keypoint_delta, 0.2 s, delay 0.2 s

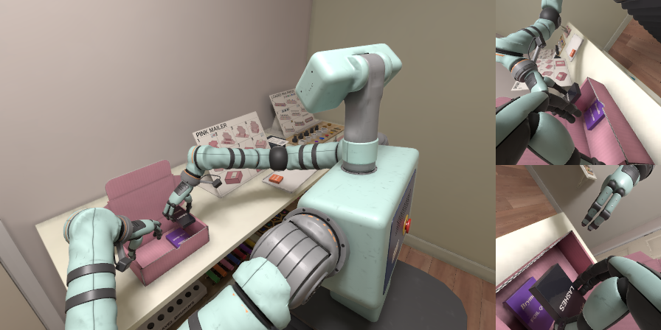R -219 516 621, -12 99 12, -69 1 -72, 42, tips 12 9 104, 17 63 105, 3 64 105. L -266 489 465, -18 96 21, -51 9 -86, 66, tips 12 0 104, 18 -78 106, 4 -79 105. Base. Camera 632, 0 47 88, 100 0 0

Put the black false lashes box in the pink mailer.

R487572494487500488509499508t500509499i500494499m500498500 L500500500498500497503499505t500500500i500500500m500500500 B500500500
